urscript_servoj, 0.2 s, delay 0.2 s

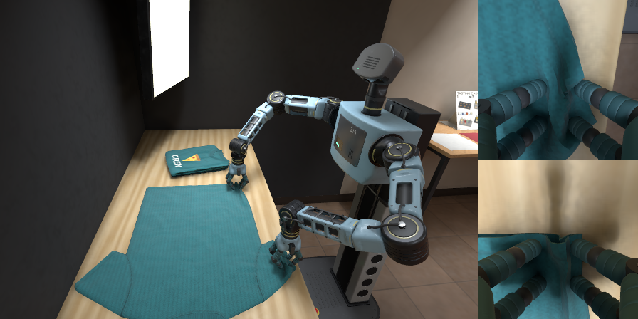R joints 92 39 -124 85 -85 58 43, 509 -235 15, 1 0 -100, -100 -1 -1, 24, tips 19 -22 129, 19 18 129, -19 18 129, -19 -19 129. L joints 61 63 -88 114 67 -74 54, 396 245 14, 0 0 -100, -100 1 0, 22, tips 19 21 129, 19 -17 129, -19 -18 128, -19 17 128. Torso joints 694. Base. Camera 665 865 778, -13 -87 -48, -99 13 4
servoj([1.6109, 0.6876, -2.1620, 1.4766, -1.4814, 1.0066, 0.7492]) # right
rq_move(201) # right
set_thumb([0.019, -0.022, 0.129]) # right
set_index([0.019, 0.018, 0.129]) # right
set_middle([-0.019, 0.018, 0.129]) # right
set_ring([-0.019, -0.019, 0.129]) # right
servoj([1.0708, 1.0910, -1.5432, 1.9900, 1.1766, -1.2849, 0.9460]) # left
rq_move(205) # left
set_thumb([0.019, 0.021, 0.129]) # left
set_index([0.019, -0.017, 0.129]) # left
set_middle([-0.019, -0.018, 0.128]) # left
set_ring([-0.019, 0.017, 0.128]) # left
set_torso([0.694])
set_base([0.000, 0.000, 0.0000])

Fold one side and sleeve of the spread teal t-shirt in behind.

servoj([1.6037, 0.6838, -2.1618, 1.4693, -1.4775, 1.0059, 0.7451]) # right
rq_move(203) # right
set_thumb([0.019, -0.020, 0.130]) # right
set_index([0.019, 0.019, 0.130]) # right
set_middle([-0.019, 0.019, 0.130]) # right
set_ring([-0.019, -0.020, 0.130]) # right
servoj([1.0661, 1.0885, -1.5457, 1.9856, 1.1723, -1.2804, 0.9466]) # left
set_thumb([0.019, 0.020, 0.130]) # left
set_index([0.019, -0.018, 0.130]) # left
set_middle([-0.019, -0.018, 0.130]) # left
set_ring([-0.019, 0.019, 0.130]) # left
